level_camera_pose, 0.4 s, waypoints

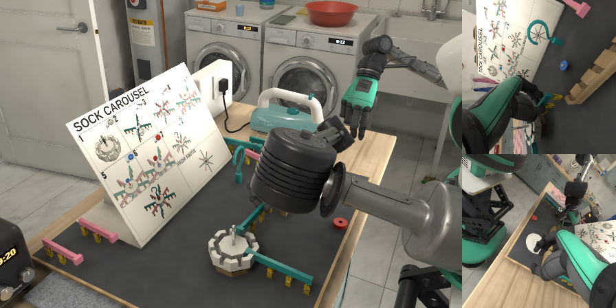R 337 514 963, -1 100 -1, -49 -1 -87, 25, tips 15 27 124, 24 67 125, 6 67 125, -10 41 66, -22 40 59. L 74 579 740, -31 86 -40, 84 5 -54, 2, tips 15 -38 124, 24 -55 125, 7 -56 124, -10 -43 56, -22 -42 50. Base. Camera 648, 0 52 86, 100 0 0
R584628491499600499451499413025t500500500i500500500m500500500r500500500l500500500 L518645435469586460584505446002t500500500i500500500m500500500r500500500l500500500 B500500500

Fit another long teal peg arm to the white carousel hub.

R584628491499600499451499413024m500499500r500500499l500500499 L519648435469587460584505446000t503476490i498513495m499510494l501501501
